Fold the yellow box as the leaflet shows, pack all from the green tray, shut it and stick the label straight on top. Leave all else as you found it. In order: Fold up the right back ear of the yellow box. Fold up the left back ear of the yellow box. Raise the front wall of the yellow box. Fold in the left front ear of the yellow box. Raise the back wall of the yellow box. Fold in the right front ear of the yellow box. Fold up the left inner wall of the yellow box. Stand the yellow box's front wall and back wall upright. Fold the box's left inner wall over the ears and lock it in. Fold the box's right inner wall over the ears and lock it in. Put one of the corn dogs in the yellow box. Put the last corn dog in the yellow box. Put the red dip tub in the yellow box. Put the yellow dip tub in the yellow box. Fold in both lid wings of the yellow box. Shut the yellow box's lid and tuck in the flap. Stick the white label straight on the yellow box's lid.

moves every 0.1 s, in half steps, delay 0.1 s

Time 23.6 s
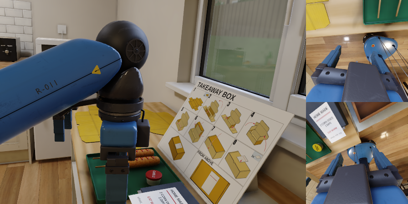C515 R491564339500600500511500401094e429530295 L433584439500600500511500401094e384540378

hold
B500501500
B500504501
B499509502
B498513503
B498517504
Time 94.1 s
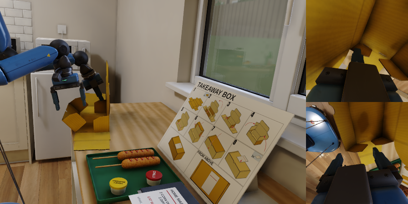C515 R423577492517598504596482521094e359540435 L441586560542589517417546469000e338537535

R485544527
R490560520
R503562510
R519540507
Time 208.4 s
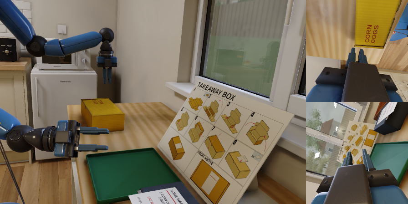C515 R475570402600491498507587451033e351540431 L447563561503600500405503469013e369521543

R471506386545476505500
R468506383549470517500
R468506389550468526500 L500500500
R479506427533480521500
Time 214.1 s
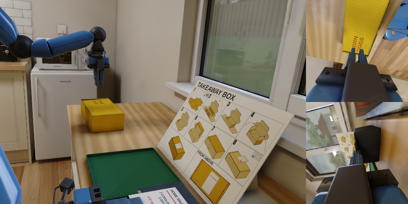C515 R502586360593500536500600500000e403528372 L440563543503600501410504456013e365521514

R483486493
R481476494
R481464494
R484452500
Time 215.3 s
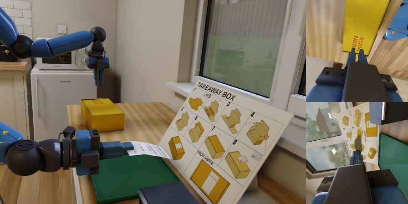C515 R493568395593502537499600499000e368540400 L440563543503600501410503456013e365521514

R456502631500498500500
R448502629
R452502611497498501500
R464504581
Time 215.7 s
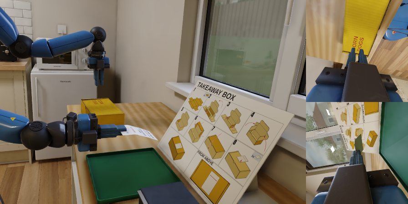C515 R484568423592502538498600499000e355540400 L440563543503600501410503456013e365521514

R474502559500496500500
R477504554
R477502554
R476502551
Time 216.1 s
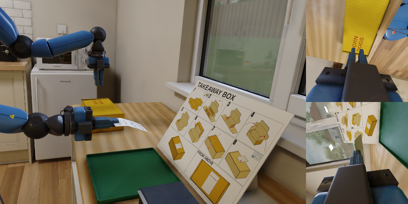C515 R477569438592503539498600499000e351539397 L440563543503600501410504456013e365521514

R478500547
R479500546
R479500546
R479502546
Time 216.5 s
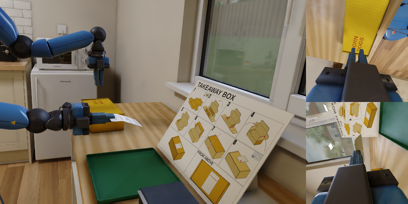C515 R473569449592503540498600499000e351539393 L440563543503600501410504456013e365521514

R479500550500498500500
R472500562
R466500573
R463502582499500502500
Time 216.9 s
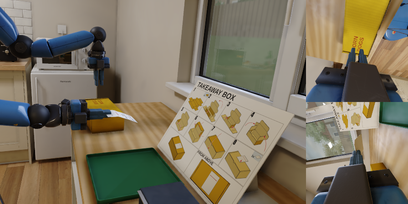C515 R467570461591502540498600499000e354539392 L440563543503600501410504456013e365521514

R455502601499498502500
R448502618499498502500
R445502623499498502500
R444502624499498502500
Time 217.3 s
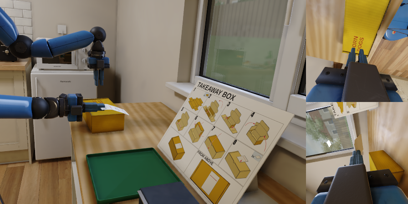C515 R457570483591504541497600498000e363540396 L440563543503600502410504456013e365521514

R444502624499498502500
R444502624
R442502624499496502500
R448502613
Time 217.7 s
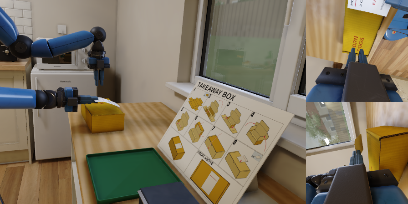C515 R445571510591504541496600498000e370539414 L440563543503600502410504456013e365521514

R470500566
R491498520
hold
hold
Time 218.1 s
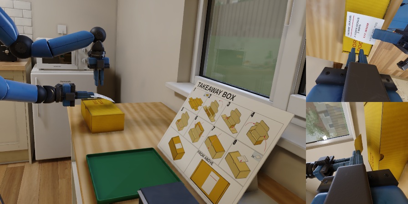C515 R438571526590505542496600497000e371536429 L440563544503600501410503456013e365521514

hold
R500504500 L504502497
R498516499499500506500 L523520488
R497528496496500511500 L544538474500502500500
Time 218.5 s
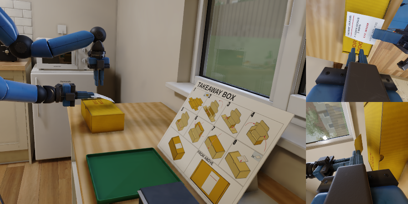C515 R438571525590505543495600497000e371536429 L440563543503600501410504456013e365521514

R500534496495500513500 L555546467500504500500
R502534497495500513500 L555544464
R500528500494500510500 L537544466
R497522501496500507500 L520544472
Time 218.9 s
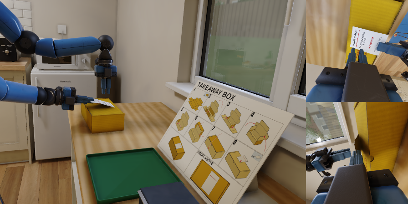C515 R438578525589515542486599494000e371536429 L451573536503600501410503457013e373516512

R497512501498500503500 L506542485
R499502502499500502500 L502538497
R500498500 L500534500
L500530500
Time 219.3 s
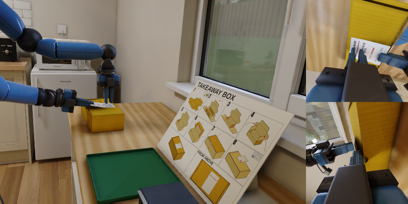C515 R437581525589519542483598492000e372535430 L454582533503600501410503458013e375514511

L500518500
hold
hold
R502502501
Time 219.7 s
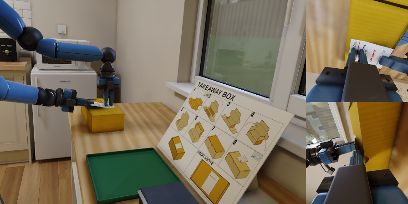C515 R437581525589519542483598492000e372535430 L454585533503600501410503457014e376513511

hold
hold
hold
R502500501500500500510
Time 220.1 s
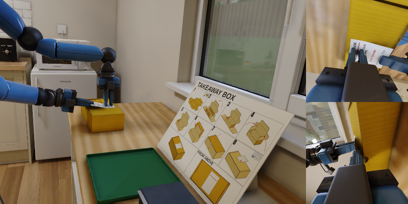C515 R437581525589519542483598492000e372535430 L454585533503600501410503457014e376513511

R502500501500500500509
hold
hold
hold
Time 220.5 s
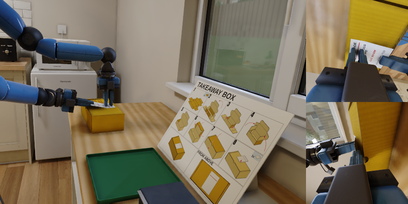C515 R437581525589519542483598492007e372535430 L454585533503600501410503457014e376513511

hold
R501500494500500500503
R496498479
R489496462500500500505 L498508499
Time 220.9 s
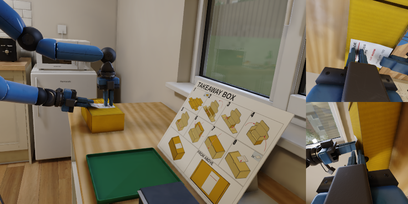C515 R437581525589519542483598492009e372536429 L454585533503600501410503457014e376513511

R486494447 L496492495
R492492436500500500505 L481482489
R502488430 L449482476
R514480425500502500506 L434498470
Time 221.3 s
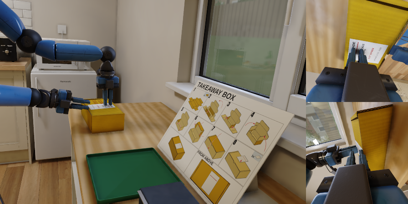C515 R435580514589519542482598492016e369539416 L452583532503600501410503458013e373516510

R525472422 L458520481
R534468423501500498510 L487530495
R545464424 L500522500
R553458426500500500512 L502508501
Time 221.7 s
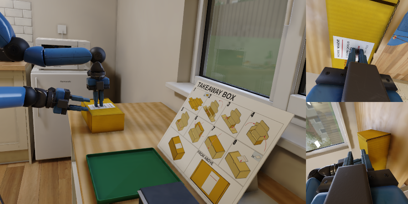C515 R440574497589519542482598492032e366540399 L443585528504600502410504458013e364524507

R554456432 L502494501
R549458441500500500506 L495484497
R535466453 L475486488
R522476469 L463500484
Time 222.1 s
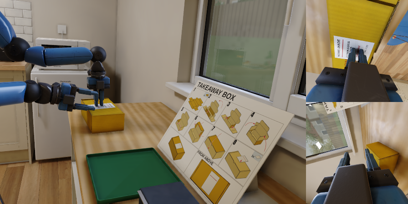C515 R451565482588520542482598492049e359540389 L443583527503600501410503458013e364524507

R509486484 L476518489
L493524496
L500518500
hold
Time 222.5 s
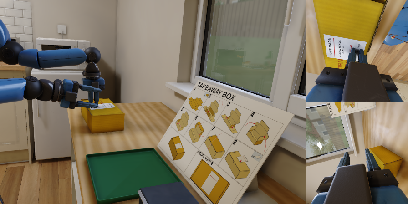C515 R454561477589519542482598492049e357539387 L438585525504600502410504457013e359527506

hold
hold
hold
R503504504
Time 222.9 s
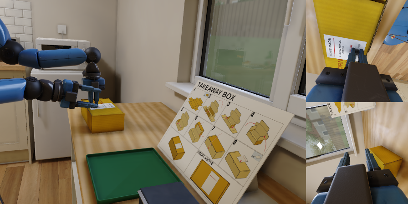C515 R454561477589519542482598492049e357539388 L438585525503600501410504457014e359527506

R504504505
hold
R503502502
hold
L502512501
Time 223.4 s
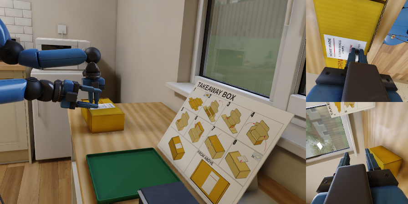C515 R454562478589519542482598492049e357539388 L438585525503600501410504457014e359527506

L502500501
L502482501500502500511
L499450506
L493420512500500500522
L485418531503498495500
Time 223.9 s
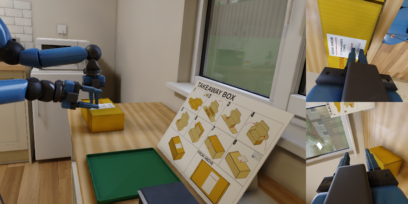C515 R455562478589520542482598492049e357539388 L438580526503600501409503458013e359527506

L478430552504500489530
L470450570506500485500
L466466582508500482509
L464476585512500479500
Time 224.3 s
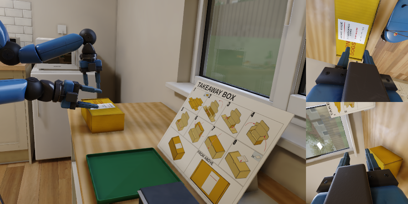C515 R454562478589519542482598492049e357539388 L434565536511599504410512458043e355529509

L465476583512500479500
L475482557508500486500
L490492522
hold
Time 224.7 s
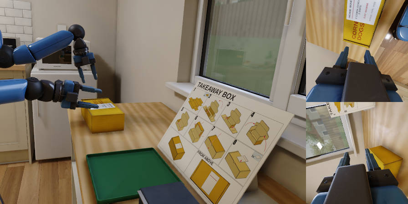C515 R454562478589519542482598492049e357539388 L427560553525596511413527460050e346532512

hold
hold
hold
hold
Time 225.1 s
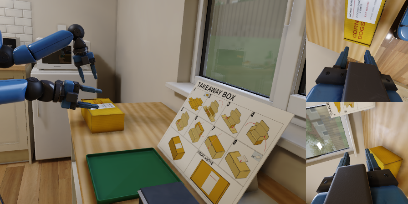C515 R455562478589519542482598492049e357539388 L427560553525596512413527460050e346532512

L497500501
L499500502
hold
hold
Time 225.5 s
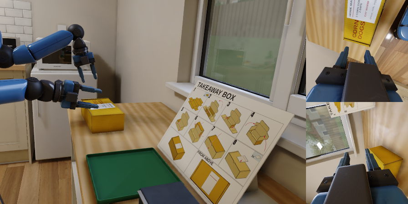C515 R454562478589519542482598492049e357539388 L426560553525596512413527460050e346533512

hold
hold
hold
hold
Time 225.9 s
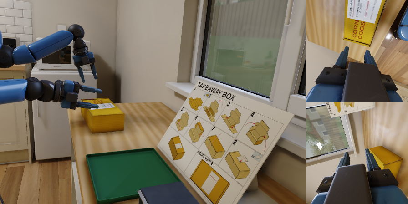C515 R455562478589519542482598492049e357539388 L427560553525596512413527460050e346532512

hold
hold
hold
hold
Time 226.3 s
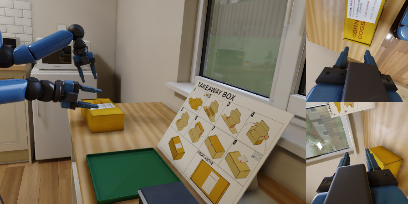C515 R454562478589519542482598492049e357539388 L427560553525596512413527460050e346532512

done
